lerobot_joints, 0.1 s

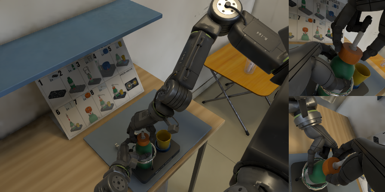R joints 113 11 -112 118 63 -55 83, 410 93 181, -1 -2 -100, 80 60 -2, 34, tips 12 13 105, 20 59 106, 4 59 106, -8 33 50, -18 33 45. L joints 40 68 -66 121 112 -19 18, 410 96 127, -26 -84 -48, -95 30 -1, 48, tips 14 -9 104, 21 -70 105, 7 -70 105, -9 -36 47, -18 -35 43. Torso joints 706. Base. Camera 121 422 800, 46 -55 -70, -78 -62 -3
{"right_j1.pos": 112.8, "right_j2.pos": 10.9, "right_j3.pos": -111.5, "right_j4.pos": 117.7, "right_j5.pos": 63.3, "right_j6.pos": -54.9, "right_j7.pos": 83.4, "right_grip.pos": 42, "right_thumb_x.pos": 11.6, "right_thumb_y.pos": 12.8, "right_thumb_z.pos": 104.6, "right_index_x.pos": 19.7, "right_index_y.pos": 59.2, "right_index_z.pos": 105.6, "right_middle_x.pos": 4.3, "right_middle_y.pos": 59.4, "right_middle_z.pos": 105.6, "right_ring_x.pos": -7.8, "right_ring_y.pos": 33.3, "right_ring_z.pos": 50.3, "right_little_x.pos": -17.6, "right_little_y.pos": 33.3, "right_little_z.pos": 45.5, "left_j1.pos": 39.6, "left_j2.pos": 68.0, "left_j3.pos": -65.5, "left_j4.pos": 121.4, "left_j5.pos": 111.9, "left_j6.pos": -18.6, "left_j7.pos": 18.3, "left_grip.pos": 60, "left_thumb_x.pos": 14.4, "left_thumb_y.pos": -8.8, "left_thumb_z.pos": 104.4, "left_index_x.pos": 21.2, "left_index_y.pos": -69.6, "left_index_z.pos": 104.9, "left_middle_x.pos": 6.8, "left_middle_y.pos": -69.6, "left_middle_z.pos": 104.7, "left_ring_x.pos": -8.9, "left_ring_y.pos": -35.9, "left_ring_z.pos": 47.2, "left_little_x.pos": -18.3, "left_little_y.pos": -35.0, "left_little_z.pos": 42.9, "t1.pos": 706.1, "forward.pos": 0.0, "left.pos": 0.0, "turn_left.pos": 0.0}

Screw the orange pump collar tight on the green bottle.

{"right_j1.pos": 115.0, "right_j2.pos": -0.2, "right_j3.pos": -110.7, "right_j4.pos": 113.1, "right_j5.pos": 69.9, "right_j6.pos": -75.8, "right_j7.pos": 116.0, "right_grip.pos": 24, "right_thumb_x.pos": 15.1, "right_thumb_y.pos": 32.2, "right_thumb_z.pos": 101.3, "right_index_x.pos": 18.3, "right_index_y.pos": 49.0, "right_index_z.pos": 103.2, "right_middle_x.pos": 4.6, "right_middle_y.pos": 49.0, "right_middle_z.pos": 102.2, "right_ring_x.pos": -7.9, "right_ring_y.pos": 33.4, "right_ring_z.pos": 49.5, "right_little_x.pos": -17.6, "right_little_y.pos": 33.3, "right_little_z.pos": 44.1, "left_j1.pos": 39.7, "left_j2.pos": 67.9, "left_j3.pos": -65.9, "left_j4.pos": 121.1, "left_j5.pos": 111.5, "left_j6.pos": -18.7, "left_j7.pos": 18.8, "left_grip.pos": 41, "left_thumb_x.pos": 16.1, "left_thumb_y.pos": -42.8, "left_thumb_z.pos": 95.5, "left_index_x.pos": 18.6, "left_index_y.pos": -52.8, "left_index_z.pos": 102.4, "left_middle_x.pos": 5.2, "left_middle_y.pos": -51.7, "left_middle_z.pos": 100.1, "left_ring_x.pos": -9.1, "left_ring_y.pos": -36.1, "left_ring_z.pos": 47.1, "left_little_x.pos": -18.0, "left_little_y.pos": -35.1, "left_little_z.pos": 42.8, "t1.pos": 705.9, "forward.pos": 0.0, "left.pos": 0.0, "turn_left.pos": 0.0}
